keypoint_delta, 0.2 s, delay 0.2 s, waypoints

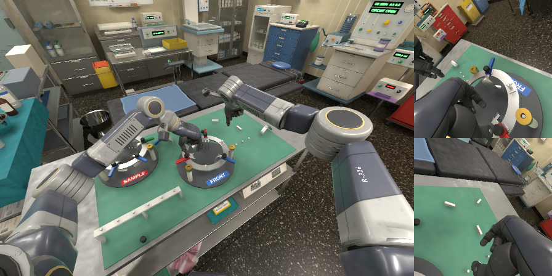R 106 442 591, 0 100 0, 36 0 93, 17, tips 15 25 124, 15 70 126, 6 44 74, -10 40 66, -22 39 59. L -60 466 427, -1 100 0, -97 -1 -24, 17, tips 15 -25 124, 15 -70 126, 7 -44 74, -10 -40 65, -22 -39 58. Base. Camera 605, 0 68 73, 100 0 0

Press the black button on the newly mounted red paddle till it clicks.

R499499500502501504499501495t500500500i500499500m500499499r500500500l500500500 L500520500496500499504500501t500500500i500500500m500501500r500499501l501500501 B500500500
